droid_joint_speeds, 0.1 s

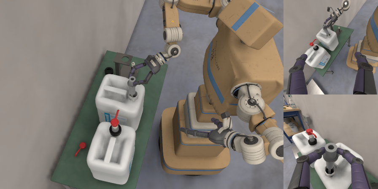R joints 100 9 -102 111 -44 -56 -127, 487 52 1029, 77 48 -41, 53 -85 0, 26, tips 0 -21 146, 0 22 146. L joints 77 116 -25 128 -64 59 163, 240 360 1194, 45 -62 -64, -89 -39 -25, 126, tips 0 75 146, 0 -74 147. Torso joints 476. Base. Camera 495 761 2072, -4 -51 -86, -100 0 4

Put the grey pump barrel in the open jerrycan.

[-0.18, 0.04, -0.43, 0.01, 0.80, -0.22, -0.38, 0.91, 0.000, 0.000, 0.000, 0.000, 0.000, 0.000, 0.00, 0.00, 0.00, 0.00, 0.00, 0.00, 0.00, 0.00, 0.000, 0.000, 0.000, 0.000, 0.000, 0.000, 0.000, 0.000, 0.000, 0.00]
